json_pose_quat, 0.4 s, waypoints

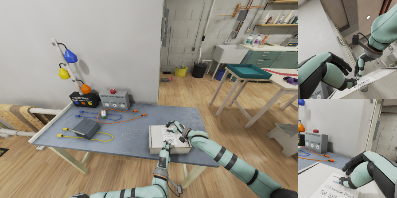R 515 -64 98, 14 70 -70, 94 12 31, 14, tips 11 26 104, 17 52 105, 3 53 105. L 383 -63 117, 81 -32 -50, -56 -16 -81, 19, tips 13 -23 105, 18 -55 106, 3 -55 105. Base. Camera 123 9 646, 78 9 -62, 11 -99 -1
{"right": {"position": [0.515, -0.064, 0.098], "rotation": [0.171, -0.567, -0.728, -0.345], "gripper": 0.014, "thumb": [0.011, 0.026, 0.104], "index": [0.017, 0.052, 0.105], "middle": [0.003, 0.053, 0.105]}, "left": {"position": [0.383, -0.063, 0.117], "rotation": [0.204, -0.608, 0.615, -0.459], "gripper": 0.019, "thumb": [0.013, -0.023, 0.105], "index": [0.018, -0.055, 0.106], "middle": [0.003, -0.055, 0.105]}, "base": [0.000, 0.000, 0.000]}

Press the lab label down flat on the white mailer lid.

{"right": {"position": [0.496, -0.067, 0.111], "rotation": [0.169, -0.567, -0.729, -0.343], "gripper": 0.027, "thumb": [0.002, 0.014, 0.105], "index": [0.017, 0.053, 0.105], "middle": [0.004, 0.053, 0.105]}, "left": {"position": [0.362, -0.003, 0.132], "rotation": [0.204, -0.608, 0.615, -0.458], "gripper": 0.045, "thumb": [0.013, -0.011, 0.105], "index": [0.018, -0.068, 0.106], "middle": [0.003, -0.068, 0.105]}, "base": [0.000, 0.000, -0.001]}
